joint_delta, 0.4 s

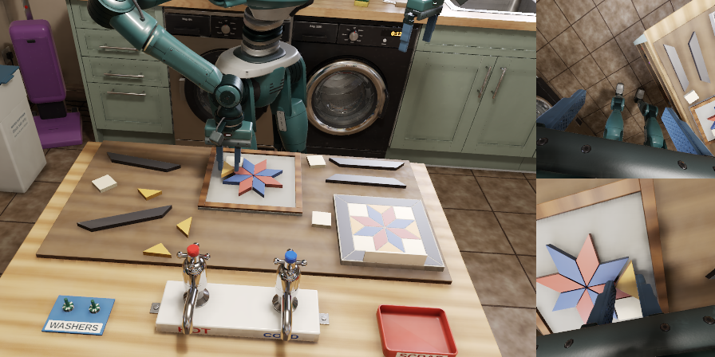R joints 63 87 -105 123 -118 56 91, 266 -382 860, 0 -1 -100, -72 -69 0, 30. L joints 98 42 -89 111 97 -94 69, 416 148 1110, 0 0 -100, 0 -100 0, 110. Torso joints 489. Base. Camera 981 -984 1546, -54 57 -61, 69 72 5

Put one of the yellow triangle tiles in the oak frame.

R488483494485487485507496 B500500500
